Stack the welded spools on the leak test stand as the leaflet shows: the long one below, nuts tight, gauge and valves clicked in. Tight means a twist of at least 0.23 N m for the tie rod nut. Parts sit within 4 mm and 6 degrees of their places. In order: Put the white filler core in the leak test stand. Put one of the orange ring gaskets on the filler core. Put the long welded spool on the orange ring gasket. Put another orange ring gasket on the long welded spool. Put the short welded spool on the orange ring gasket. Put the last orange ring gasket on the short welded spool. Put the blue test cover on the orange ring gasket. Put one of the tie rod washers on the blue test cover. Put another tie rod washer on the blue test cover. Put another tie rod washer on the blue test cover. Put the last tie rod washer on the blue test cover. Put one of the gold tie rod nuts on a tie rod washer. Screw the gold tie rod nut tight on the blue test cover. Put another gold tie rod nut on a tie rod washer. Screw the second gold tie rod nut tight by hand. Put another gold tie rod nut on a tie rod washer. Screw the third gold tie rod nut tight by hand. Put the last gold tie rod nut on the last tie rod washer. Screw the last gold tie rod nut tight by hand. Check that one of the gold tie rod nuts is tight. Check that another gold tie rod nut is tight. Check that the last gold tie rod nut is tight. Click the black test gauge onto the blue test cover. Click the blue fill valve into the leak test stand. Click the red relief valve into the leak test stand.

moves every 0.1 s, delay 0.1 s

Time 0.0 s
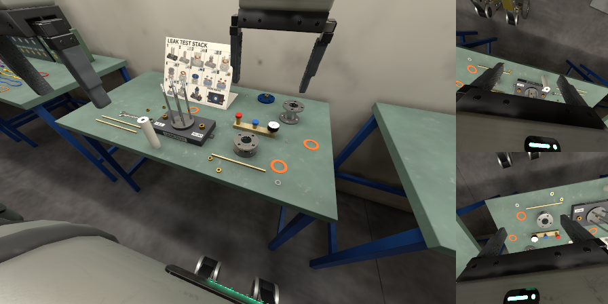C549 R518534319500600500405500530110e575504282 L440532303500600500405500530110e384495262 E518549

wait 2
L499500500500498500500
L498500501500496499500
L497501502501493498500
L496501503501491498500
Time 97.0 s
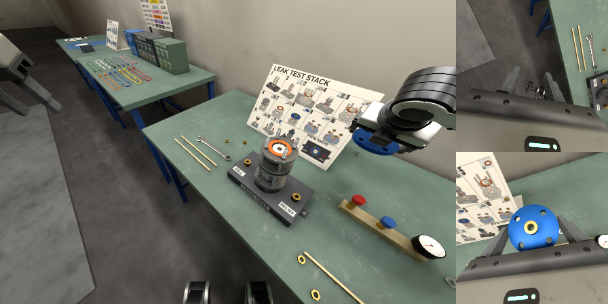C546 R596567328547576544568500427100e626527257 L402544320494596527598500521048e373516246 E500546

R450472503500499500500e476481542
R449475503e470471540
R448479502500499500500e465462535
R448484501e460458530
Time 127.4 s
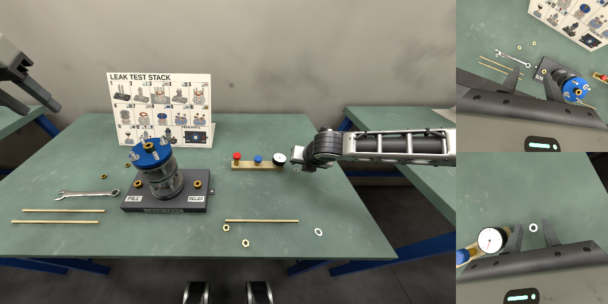C546 R567612342513587548597500474039e614533279 L402544320494596527598500521048e373516246 E500546

hold
R500500500
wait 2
R500506500
R499511501
R499516502
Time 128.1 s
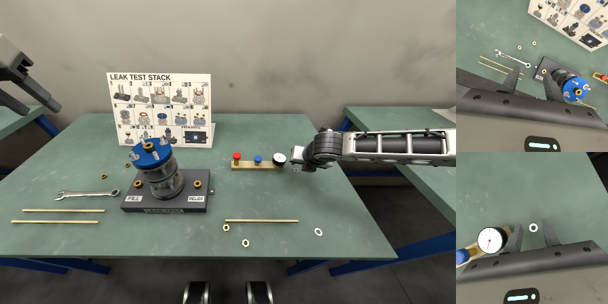C546 R567613342513587548597500474039e614534279 L402544320494596527598500521048e373516246 E500546

R500517502
R500513501
R500507500
hold
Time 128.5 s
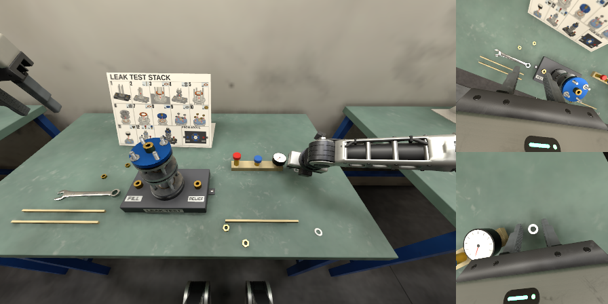C546 R567620343513587548597500474039e612537281 L402544320494596527598500521048e373516246 E500546

hold
hold
R500501500500499500480
hold
hold
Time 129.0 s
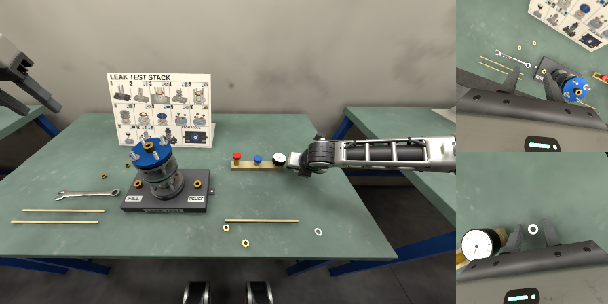C546 R567620343513586549597500475027e612537281 L402544320494596527598500521048e373516246 E500546

hold
hold
R501501500499501500497
hold
R500501500500500500500
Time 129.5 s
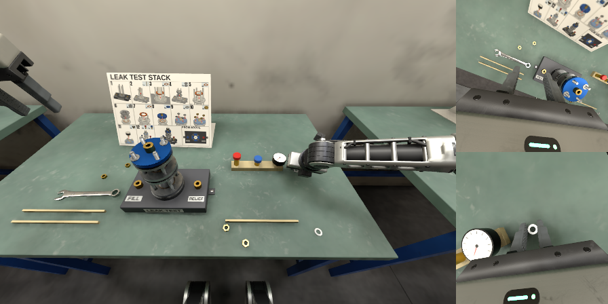C546 R567620343513587548597500474021e612537281 L402544320495596527598500521048e373516246 E500546

hold
hold
R501496499
R502490499
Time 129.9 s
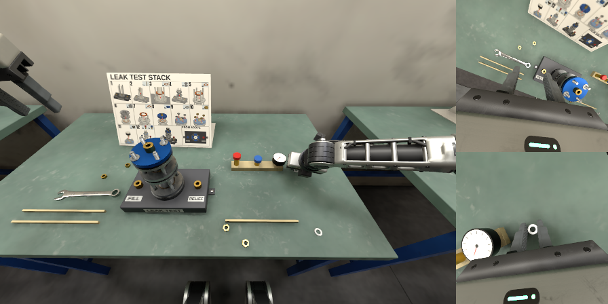C546 R567620343513587548597500474021e612537281 L402544320494596527598500521048e373516246 E500546

R505477496500499500500e508487491
R506465491500497500500e514481484
R499456488500494500500e514479481 Le500500499
R488451485500491500500
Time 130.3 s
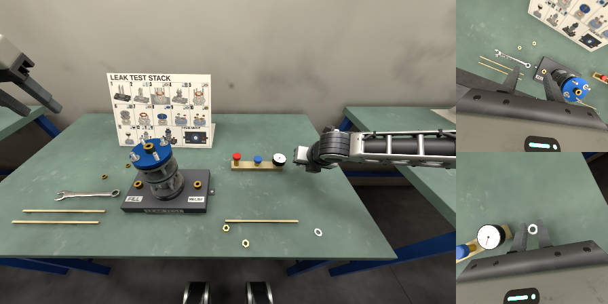C546 R569608340511587549597500478021e616532277 L402544320494596527598500521048e373516246 E500546

R472451486500490500500
R460455488499490500500
R451460490499489500500
R447464491500489499500
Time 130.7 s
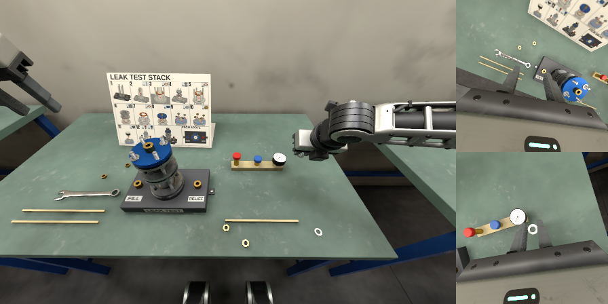C546 R555587334503587550600500493021e617524274 L402544320494596527598500521048e374516245 E500546

R445467491500490500500e469478529
R443470492500490500500e467476528
R442472492500489500500e462478527
R441474492500489500500e458480525
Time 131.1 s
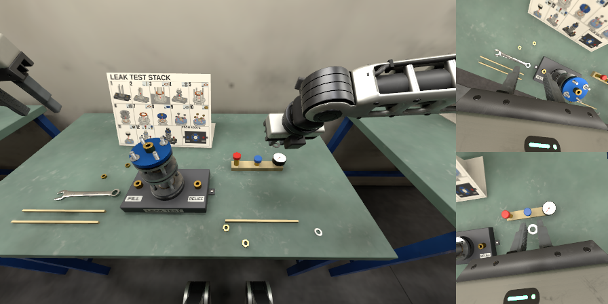C546 R527572329495587550599500511021e600512289 L402544320494596527598500521048e374516245 E500546

R441476492500489500500e456482522
R440477491500489501500e455484518
R439479490500489501500e453487516
R439482490500489500500e450488513
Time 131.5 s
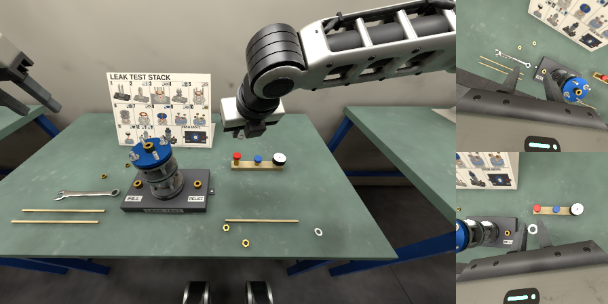C546 R504562326487587548597500526021e585506296 L402544320494596527598500521048e374516245 E500546

R438485489500489500500e449490509
R438488487500490501500e449494506
R439493484500490501500e449498504
R441499482500490501500e450501501
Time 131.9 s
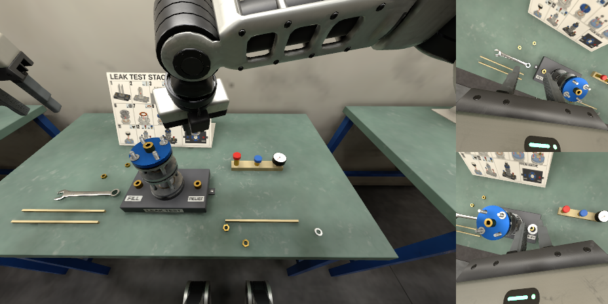C546 R473556319479587545591500542021e556502300 L402544320494596527598500521048e374516245 E500546

R451508482500492500500
R464514484500495500500
R480513490
R493509496501499501500
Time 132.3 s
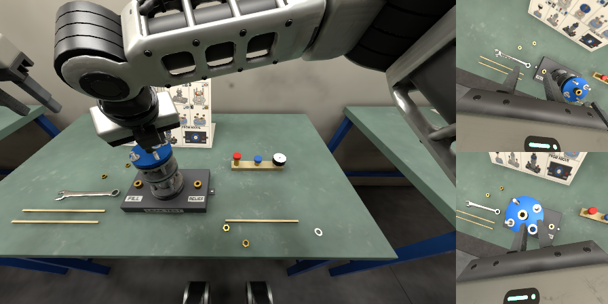C546 R457560312476587543587499550021e542503300 L402544320494596527598500521048e374516245 E500546

R499504499
R500501500
hold
hold
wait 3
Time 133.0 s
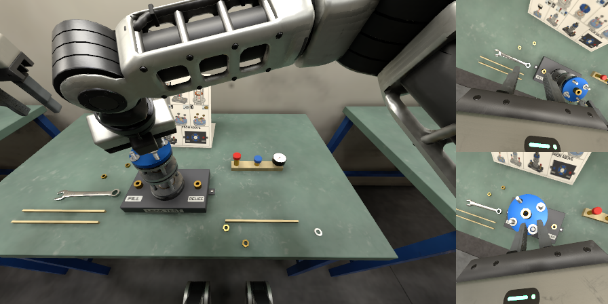C546 R456562312475587543587500550021e540505300 L402544320494596527598500521048e373516245 E500546

R500501500
R499503500499500500500
R499505499
R500506499
R500506500
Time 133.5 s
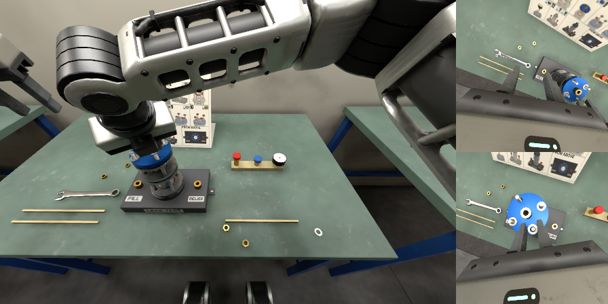C546 R456564311475587543587500550021e540506300 L402544320494596527598500521048e374516245 E500546

R500505500
R500505500
R500505500
R500505500
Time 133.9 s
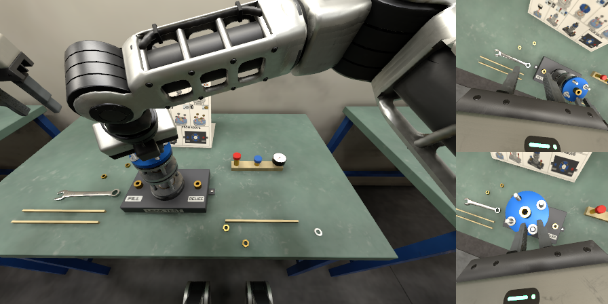C546 R456566311475587543587500550021e540507300 L402544320494596527598500521048e373516245 E500546

R500506500
R500506500
R500505500
R500504500
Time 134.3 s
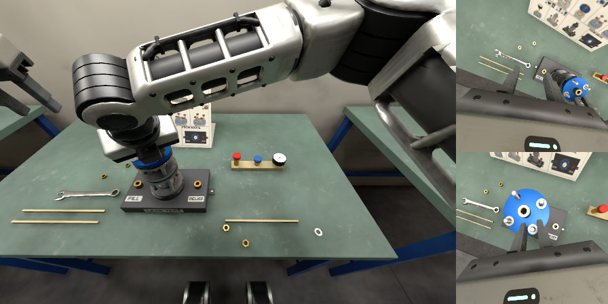C546 R456569311475587543587500550021e540508301 L402544320494596527598500521048e373516245 E500546

hold
hold
R500500500500500500508
hold
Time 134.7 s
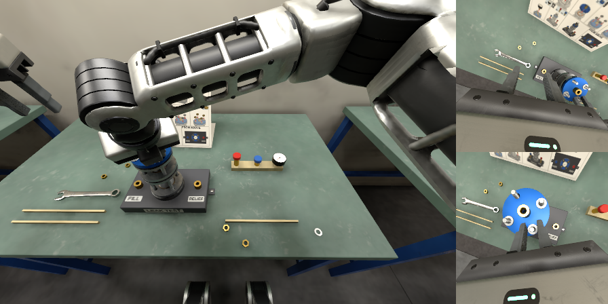C546 R456569311475587543587500550021e539508301 L402544320494596527598500521048e373516245 E500546

hold
hold
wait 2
R500495500
R500488500
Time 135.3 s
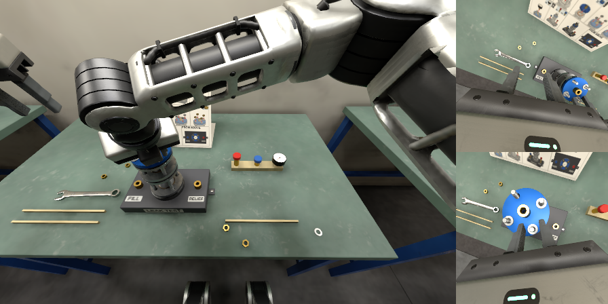C546 R456569311475587543587500550029e540508301 L402544320494596527598500521048e373516245 E500546

R503478503500504500500
R507472505500509500510
R517472509500520500500e502480492
R529477512500531500500e502479491
